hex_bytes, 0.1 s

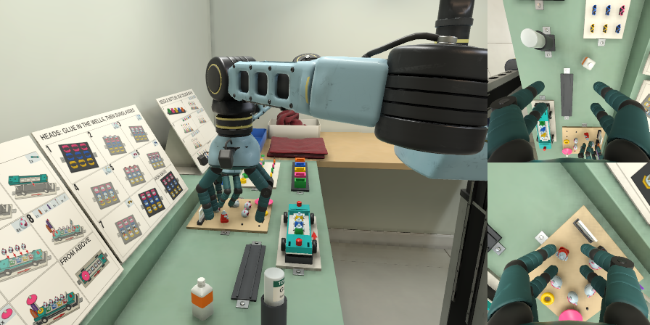R -71 379 929, -17 98 -13, -64 -1 77, 34, tips 18 -25 131, 19 25 131, -19 25 131, -19 -25 131. L -17 249 566, 0 100 0, -99 0 14, 69, tips 19 43 131, 19 -43 131, -19 -43 131, -19 43 131. Base. Camera 450, 0 28 96, 100 1 0

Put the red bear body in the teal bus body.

80E7FB8057D28358CDB2880080080080080080080080080080080080080080080080080080060B800800800800800800800800800800800800800800800
